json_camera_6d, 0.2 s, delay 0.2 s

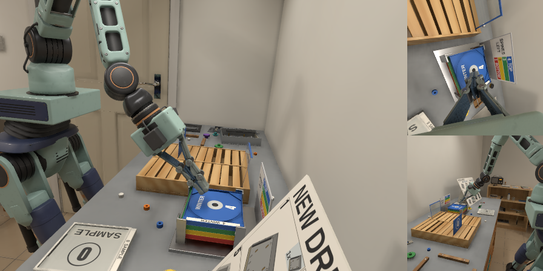R -6 111 552, 59 79 17, 80 -54 -26, 0. Base. Camera 1178, 7 -95 -29
{"arm": {"position": [-0.006, 0.111, 0.552], "rotation": [0.113, -0.284, 0.952, 0.800, -0.542, -0.257], "gripper": 0.000}, "base": [0.000, 0.000, 0.000]}

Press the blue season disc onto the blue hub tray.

{"arm": {"position": [0.006, 0.138, 0.560], "rotation": [0.113, -0.284, 0.952, 0.800, -0.543, -0.257], "gripper": 0.000}, "base": [0.000, 0.000, 0.000]}
